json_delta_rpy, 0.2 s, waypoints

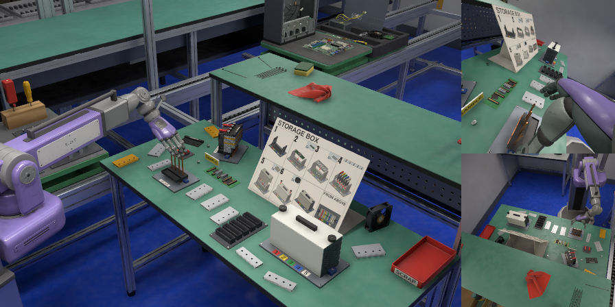R 679 -105 155, 28 -6 -96, -27 -96 -2, 93, tips 15 -15 120, 21 108 116, 4 110 120, -13 111 116, -29 106 95. Base. Camera -650 -1228 1165, 72 47 -52, 55 -84 0

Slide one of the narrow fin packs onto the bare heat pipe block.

{"arm": {"position": {"x": 3.5, "y": 9.9, "z": 6.1}, "rotation": {"roll": 0.1, "pitch": 1.1, "yaw": -0.5}, "thumb": {"thumb_x": 0.0, "thumb_y": 3.0, "thumb_z": 2.0}, "index": {"index_x": 0.0, "index_y": -3.0, "index_z": 2.0}, "middle": {"middle_x": 0.0, "middle_y": -3.0, "middle_z": 2.0}, "ring": {"ring_x": 0.0, "ring_y": -4.0, "ring_z": 2.0}, "little": {"little_x": 1.0, "little_y": -6.0, "little_z": 4.0}}}
